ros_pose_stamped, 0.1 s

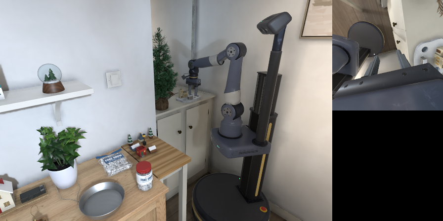R 238 -295 218, 1 -1 -100, 52 -86 1, 50. Base. Camera 667 1070 648, -15 -92 -37, -99 17 -2
pose: {position: {x: 0.2383, y: -0.2947, z: 0.2180}, orientation: {x: 0.964, y: 0.268, z: 0.004, w: 0.005}}
gripper: {position: 0.0495}
base: {forward: 0.0000, left: 0.0000, turn_left: 0.000}

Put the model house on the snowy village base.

pose: {position: {x: 0.2526, y: -0.2437, z: 0.2034}, orientation: {x: 0.965, y: 0.261, z: 0.004, w: 0.000}}
base: {forward: 0.0000, left: -0.0003, turn_left: 0.000}
